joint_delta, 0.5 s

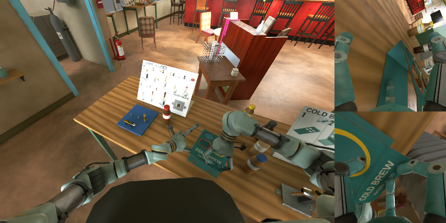R joints 38 53 -54 116 123 -119 -53, 317 -240 934, -33 20 -92, -78 49 39, 35, tips 0 -31 133, 19 11 129, -19 11 129. L joints 33 12 -74 88 5 -26 -135, 492 -166 905, 54 -77 -35, 19 -29 94, 142, tips 0 82 147, 71 -41 147, -75 -43 145. Torso joints 500. Base. Camera 103 -6 1536, 68 -4 -73, -6 -100 0

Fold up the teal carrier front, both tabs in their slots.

R472498483601378504579506t500501499i504502503m496502503 L487494506488470497488500t500500500m503480494 B500500500
